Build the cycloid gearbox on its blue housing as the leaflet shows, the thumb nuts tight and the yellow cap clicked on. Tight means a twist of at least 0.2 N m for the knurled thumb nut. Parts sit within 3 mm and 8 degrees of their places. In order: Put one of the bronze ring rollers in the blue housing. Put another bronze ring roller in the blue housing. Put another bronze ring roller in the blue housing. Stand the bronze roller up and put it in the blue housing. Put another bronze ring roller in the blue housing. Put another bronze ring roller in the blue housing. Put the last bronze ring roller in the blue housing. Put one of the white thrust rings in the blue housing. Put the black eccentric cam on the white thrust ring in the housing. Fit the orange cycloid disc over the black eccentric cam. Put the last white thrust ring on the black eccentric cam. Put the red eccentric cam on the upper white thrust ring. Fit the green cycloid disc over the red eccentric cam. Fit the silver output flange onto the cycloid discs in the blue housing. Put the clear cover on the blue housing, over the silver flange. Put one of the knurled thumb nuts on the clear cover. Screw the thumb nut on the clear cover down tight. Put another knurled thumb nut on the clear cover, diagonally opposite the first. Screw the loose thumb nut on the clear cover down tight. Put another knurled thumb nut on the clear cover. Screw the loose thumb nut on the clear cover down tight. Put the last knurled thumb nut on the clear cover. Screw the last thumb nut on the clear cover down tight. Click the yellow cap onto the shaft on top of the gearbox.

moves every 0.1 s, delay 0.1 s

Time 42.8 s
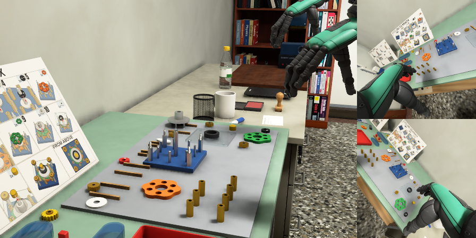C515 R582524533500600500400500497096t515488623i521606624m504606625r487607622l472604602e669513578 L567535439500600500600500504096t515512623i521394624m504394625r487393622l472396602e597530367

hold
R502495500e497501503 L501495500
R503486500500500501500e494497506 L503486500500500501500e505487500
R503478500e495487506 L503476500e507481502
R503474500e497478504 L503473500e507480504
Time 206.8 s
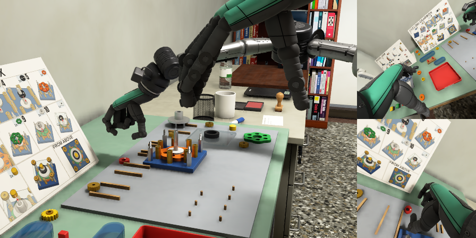C515 R467579492495599489411500546028t516517607i516574608m507544574r490540566l478539559e572521514 L518520358500600500598500479096t515512623i521394624m504394625r487393622l472396602e572522292

Rt500505500
hold
Rt500501500
Ri500497499m500499499r500500499
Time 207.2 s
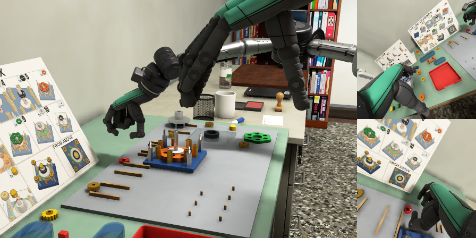C515 R467579492495599489411500546020t516522607i517571608m507544574r490540566l478539559e572521514 L518520358500600500598500479096t515512623i521394624m504394625r487393622l472396602e572522292

Ri500500501m500499500r500500499
Rt500501500i500499500r500500499
Ri500502500r500500501
Rr500500501
Ri500501500
hold
R500501500
R500510500
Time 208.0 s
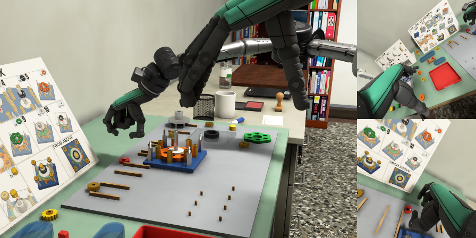C515 R467579492495599489411500546019t516523606i517571608m507543574r490540566l478539559e572521514 L518520358500600500598500479096t515512623i521394624m504394625r487393622l472396602e572522292

R500520501
R500530501500501500500
R499533501
R500527500
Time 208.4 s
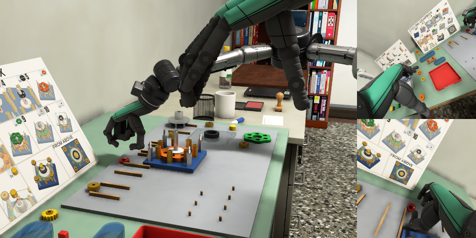C515 R467589492495599489411501546019t516523606i517571608m507543574r490540566l478539559e571524513 L518520358500600500598500479096t515512623i521394624m504394625r487393622l472396602e572522292

R500517500
R500508500
hold
hold
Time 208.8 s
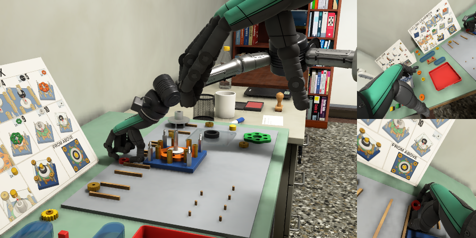C515 R467596492495599489411501546019t516523606i517571608m507543574r490540566l478539559e570528512 L518520358500600500598500479096t515512623i521394624m504394625r487393622l472396602e572522292

Rt501503500i500497500
Rt501505500i500495500
hold
Ri501495500
Rt500502500i500495500
Rt500497500i500499500
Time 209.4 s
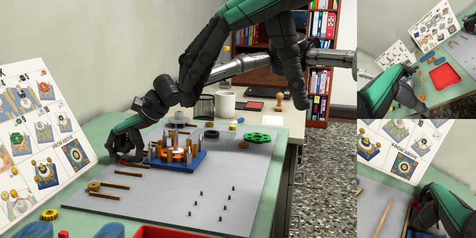C515 R467595492495599489411501546012t517527606i517566608m507543574r490540566l478539559e570528512 L518520358500600500598500479096t515512623i521394624m504394625r487393622l472396602e572522292

Rt500501499i500497498m500500499r500500499l501500499
Rm500500498r500500497l501501498
Rt501504499i501496499m500500497l501500497
Rt500503499m500500497r500500497
Rt500503499i501496499r500501498l500500498
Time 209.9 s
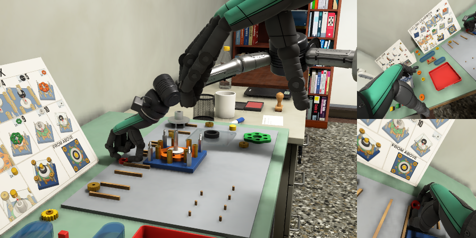C515 R467595492495599489411501546012t517527606i518564607m507543572r490540564l479539558e570528512 L518520358500600500598500479096t515512623i521394624m504394625r487393622l472396602e572522292

Rm500501498r500501498
Rl500501499
hold
R500500500t500504498i501494498m500500498r500501498l500501499
R500499500
R500497500t500505497i501493497m500500497r500501498l500501498
R500496500t500503498i501494498m500500497r500501497l500501498
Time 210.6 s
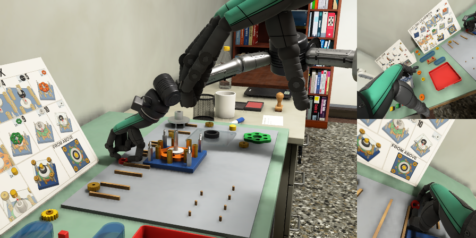C515 R467595492495599489411501546012t518528607i518564608m507544568r490542560l479540555e571528512 L518520358500600500598500479096t515512623i521394624m504394625r487393622l472396602e572522292

R500495500t500502498i500495498
R500495499l500500499
R500496499
hold
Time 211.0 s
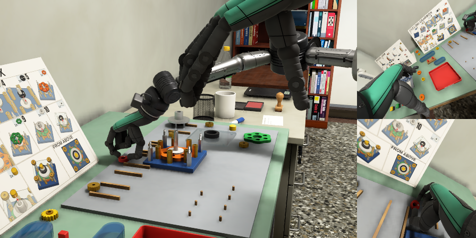C515 R467593492495599489411501546011t518528607i517564608m507544565r490542558l478541553e571527512 L518520358500600500598500479096t515512623i521394624m504394625r487393622l472396602e572522292

hold
hold
R501490500
R501479500500501500500
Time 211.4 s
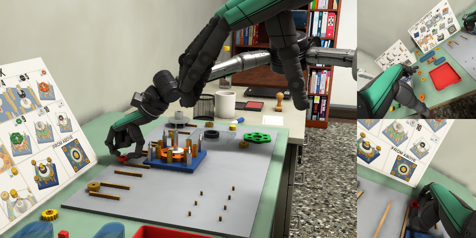C515 R467592492495599489411501546011t518528606i517565608m507544565r490542558l478541553e571526513 L518520358500600500598500479096t515512623i521394624m504394625r487393622l472396602e572522292

R502468501
R506464501500501500500
R518469503500503500500e514481513
R530477504500505500500
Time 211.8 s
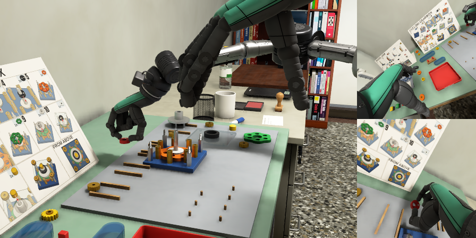C515 R468580492494599489412500548011t518528606i517564608m507544565r490542558l478541553e573522514 L518520358500600500598500479096t515512623i521394624m504394625r487393622l472396602e572522292

R541481506500507500500t499503498i501494497m500501499l501500499
R547482507500509499500t499504498i501493497r499500499
R547483507500509499500t499505498m500501498
R544485506500508499500t500506497i502492496l500501499
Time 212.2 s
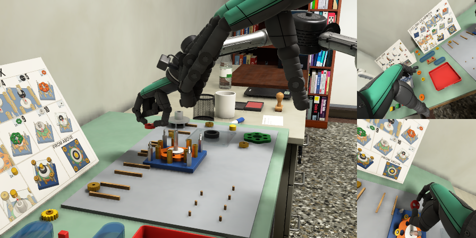C515 R486571495493599490418500557012t517528607i517564608m507545564r490542557l479541552e584516524 L518520359500600500598500479096t515512623i521394624m504394625r487393622l472396602e572521292

R536494505500506499500t500507497i502491496r500501499
R526503503500504499500
R514510502
R505512501500501499500t500506497i501492496
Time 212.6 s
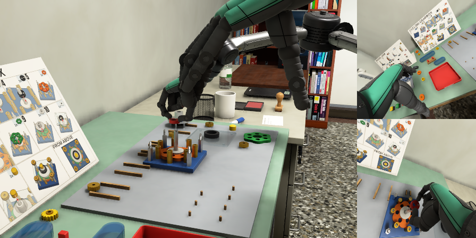C515 R500570496492599491423499564012t517528607i518564608m507545563r490543556l478542551e595515530 L518520358500600500598500479096t515512623i521394624m504394625r487393622l472396602e572521292

R501508500t500503498i501494497
Rt500502499i501495498
Rt500502498m500500501
Rr500500501l500499501
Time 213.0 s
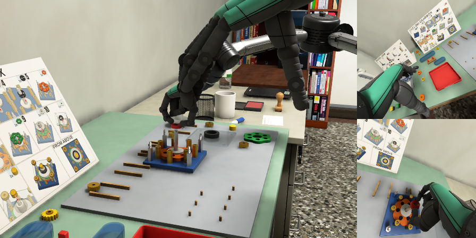C515 R500573496492599491423500564012t517528607i518564608m507545563r490543556l478542551e595516531 L518520358500600500598500479096t515512623i521394624m504394625r487393622l472396602e572521292

Ri500495498
hold
R500500500
hold
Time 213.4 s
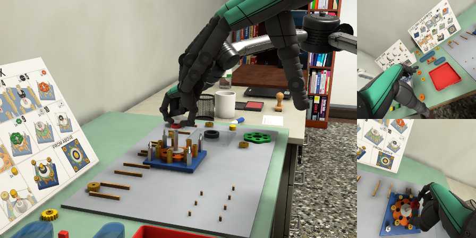C515 R500573496492599491423500564012t517528607i517564608m507545564r490543557l478541552e595516531 L518520358500600500598500479096t515512623i521394624m504394625r487393622l472396602e572521292

hold
R500501500499501500500
R500502500499502500500
R500503500500502500500
R500504500
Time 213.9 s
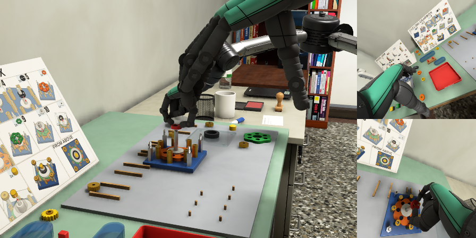C515 R500573496492599490424501565012t517528607i517564608m507545564r490543557l478541552e595516531 L518520358500600500598500479096t515512623i521394624m504394625r487393622l472396602e572521292

R501504500
R501504500
R500504500
R500504500
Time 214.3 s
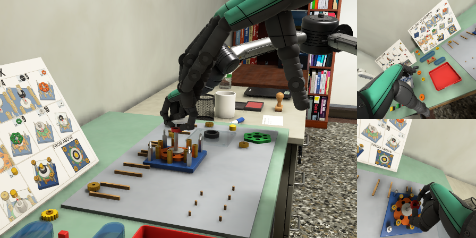C515 R500575496492599490425501566012t517528607i517564608m507545564r490543557l478541552e595517530 L518520358500600500598500479096t515512623i521394624m504394625r487393622l472396602e572521292

R500503500
hold
hold
hold
R500507500
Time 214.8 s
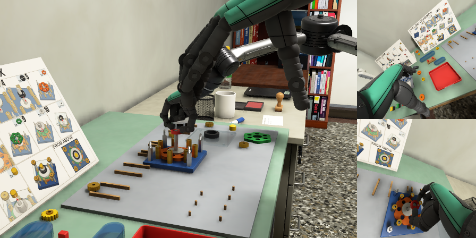C515 R500576496492599490425501566012t517528607i517564608m507545564r490543557l478541552e594517530 L518520358500600500598500479096t515512623i521394624m504394625r487393622l472396602e572521292

R500515500e498500499
R500520500e497504499
R500519500e498506500
R500517500e498506500
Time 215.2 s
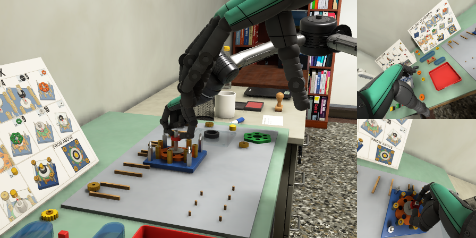C515 R500582496492599490425501566012t517528607i517564608m507545564r490543557l478541552e594518530 L518520358500600500598500479096t515512623i521394624m504394625r487393622l472396602e572522292

R500512500e499503500
R500506500
hold
hold
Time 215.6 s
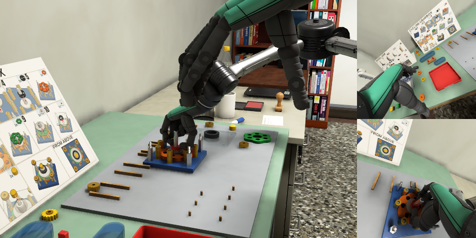C515 R500587496492599490425501566012t517528607i517564608m507545564r490543557l478541552e593520530 L518520358500600500598500479096t515512623i521394624m504394625r487393622l472396602e572521292

R500500500
Rt500501499i501496498
R500500500i500499500
Rt500499500i500501500
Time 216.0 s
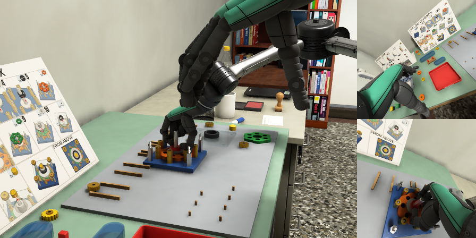C515 R500587496492599490425501566012t517528607i518564608m507545564r490543557l478541552e593520530 L518520358500600500598500479096t515512623i521394624m504394625r487393622l472396602e572522292

Rt500498500i500502500
Rt500497500i500503500
R500499500t500499500m500499503r500500502l500500502
R500496500m500499506l500500503
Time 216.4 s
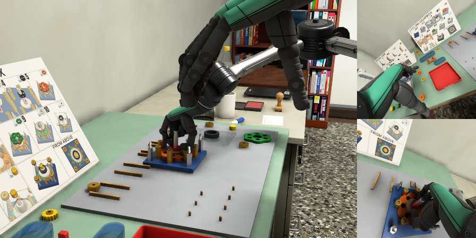C515 R500587496492599490425501566015t517526607i517567608m507545564r490543557l478541552e593520530 L518520358500600500598500479096t515512623i521394624m504394625r487393622l472396602e572522292

R501487500m500498507r500497504l500500503
R501476500i500500499m500500506r500499503l501498504
R501466501m500500505
R504462503500501499500t499498500i499502500r500500502l501499502
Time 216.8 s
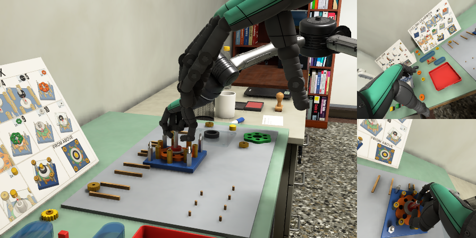C515 R500580496492599490425500566014t517526607i517567608m507544571r490541561l478540556e594519530 L518520358500600500598500479096t515512623i521394624m504394625r487393622l472396602e572522292

R515472510500505499500t499492500i499508500r500500502l500500502
R527488519500508498500t498488504i498513504
R536501527501511497500t497484511i498517512r500500502
R542507531501513497500t499485516i499518517l501500501
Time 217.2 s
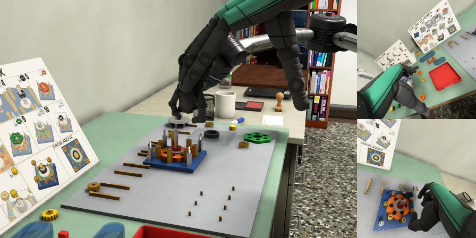C515 R508571502493599491430502572028t516517609i516577610m507544574r490541563l478539559e600516533 L518520358500600500598500479096t515512623i521394624m504394625r487393622l472396602e572522292

R545510533501514497500t502483514i500514513
R546510533501515497500t502486507i500511505r500499501
R545510533502515497500i500506501
R545511533502514497500t498496500r500499501
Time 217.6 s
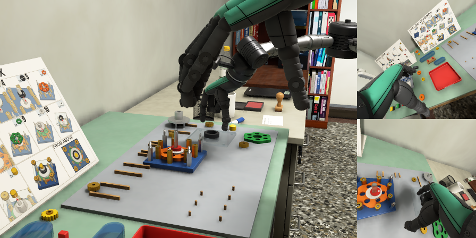C515 R527575515495600494447503585058t517498624i515596625m507544574r490541565l479539559e616521538 L518520358500600500598500479096t515512623i521394624m504394625r487393622l472396602e572522292

R546511533502514497500
R546511533502514497500r500500501
R545511533501514497500
R543511531501514497500
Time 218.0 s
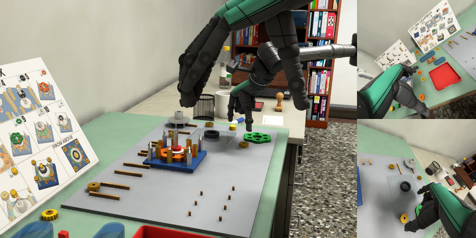C515 R547579529497600497465502594061t515495624i515599626m507544574r490540566l479539559e634528539 L518520358500600500598500479096t515512623i521394624m504394625r487393622l472396602e572522292

R537511527502512498500e533514492
R530511521502510498500e526514493
R518512513501506498500
R509513506
